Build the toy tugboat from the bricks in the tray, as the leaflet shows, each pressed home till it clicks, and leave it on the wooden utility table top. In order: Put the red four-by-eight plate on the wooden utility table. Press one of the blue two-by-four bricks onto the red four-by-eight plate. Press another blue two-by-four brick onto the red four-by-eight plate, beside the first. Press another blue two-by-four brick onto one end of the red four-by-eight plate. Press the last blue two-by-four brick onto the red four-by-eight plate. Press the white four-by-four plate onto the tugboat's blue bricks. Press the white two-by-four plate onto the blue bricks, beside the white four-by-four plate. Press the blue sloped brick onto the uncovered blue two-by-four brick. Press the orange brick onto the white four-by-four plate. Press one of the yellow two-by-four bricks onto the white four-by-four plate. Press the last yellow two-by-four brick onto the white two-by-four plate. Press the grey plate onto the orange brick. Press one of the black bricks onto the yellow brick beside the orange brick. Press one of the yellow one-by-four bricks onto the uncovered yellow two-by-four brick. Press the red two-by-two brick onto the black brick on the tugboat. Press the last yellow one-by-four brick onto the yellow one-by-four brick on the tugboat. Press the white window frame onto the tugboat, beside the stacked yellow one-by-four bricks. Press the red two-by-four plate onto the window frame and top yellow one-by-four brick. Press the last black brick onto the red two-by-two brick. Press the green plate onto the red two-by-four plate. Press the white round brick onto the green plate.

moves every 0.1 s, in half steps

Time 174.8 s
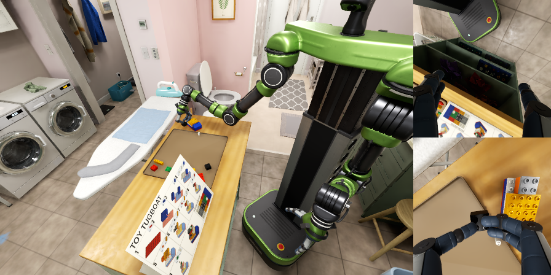C540 R452699534497600502572501570011t500484629i512507627m488515632e534665496 L577695335476592531494531405126t500575645i512426647m488426647e651681381

R573492601504528501500
R560494585504522501500
R543502557502516501500
R524512532
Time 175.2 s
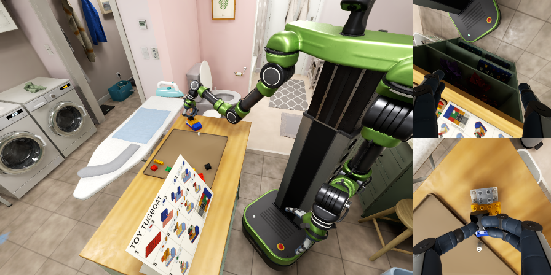C540 R462699548497600504580500559011t500484629i512507627m488515632e539666500 L577695335476592531494531405126t500575645i512426647m488426647e651681381

R512518514
R504516505m500486492
hold
hold
